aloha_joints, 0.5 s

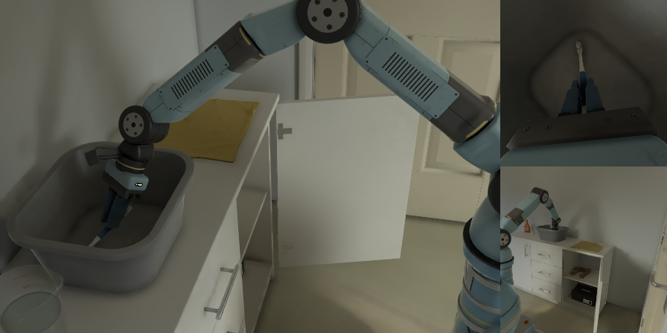R joints 8 48 19 82 21 33 111, 990 143 440, 30 44 -85, 82 -57 0, 14. Camera 411 1043 1292, 23 -78 -58, -97 -25 -4
[0.140, 0.841, 0.326, 1.436, 0.370, 0.569, 1.937, 0.15]

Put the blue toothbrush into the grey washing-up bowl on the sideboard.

[0.161, 0.884, 0.338, 1.467, 0.383, 0.511, 1.888, 0.00]
